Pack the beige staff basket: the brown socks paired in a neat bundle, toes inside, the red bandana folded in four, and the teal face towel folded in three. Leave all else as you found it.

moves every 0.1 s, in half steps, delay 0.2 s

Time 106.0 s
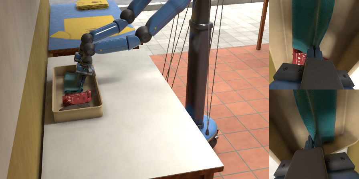C529 R406730718469595494407469481010e486654769 L415730673469595494593531519007e510660695

R502500501
hold
R502500501500500500530 L502500501500500500533
hold
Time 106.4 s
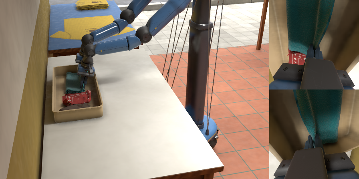C529 R408732718472596494406472481010e486654768 L417732674472596494594528519007e510660695

hold
hold
hold
hold
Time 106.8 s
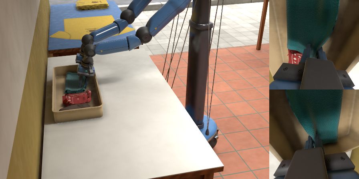C529 R409732718472596494406472481010e486654769 L418732674472596494594528519032e510660695

hold
hold
R500496500 L503496500
R509484502 L510484501
R517470505 L519468503
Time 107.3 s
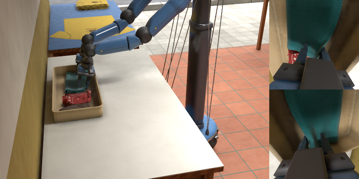C529 R409732718472596494406472481040e486654769 L418732674472596494594528519040e510660695

R524448506 L526442507
R527426505 L531422504
R529414507 L537416488499490504500
R532412506 L540424466499478507500
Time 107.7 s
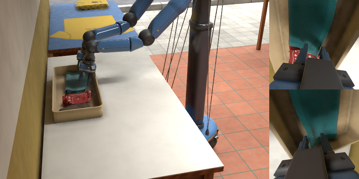C529 R412726719472596494406472481040e491661772 L421725675472596494594528519040e515665696

R553430509502500501500 L542448449496468510500
R576456514500500503500 L542472441495464512500
R592480517500500503500 L534488450496470510500
R598490519500500503500 L522490466496480507500
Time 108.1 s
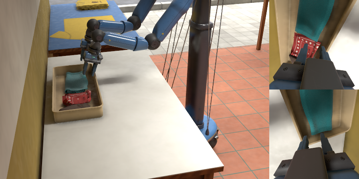C529 R420708721472596494406471481040e497667774 L430709668468594488589534532040e523672696

R599496521500500503500 L510494482497490503500
R596498521500500503500 L504498495500496500500
R589498517500500503500 L500500500
R580498515500500503500
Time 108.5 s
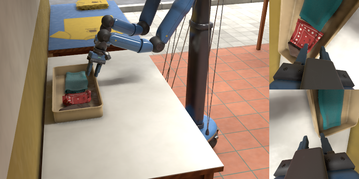C529 R441704725469595493407468481040e512678781 L435707660466592481580539545040e528675695

R563498513
R546498508499500502500
R521500503
hold
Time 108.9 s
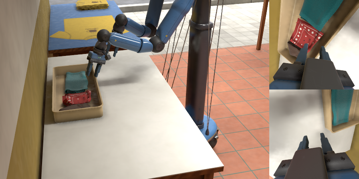C529 R458704728466594493408466481040e523684788 L435707660466592481580539545040e528675695

R500500500
hold
hold
B500505497
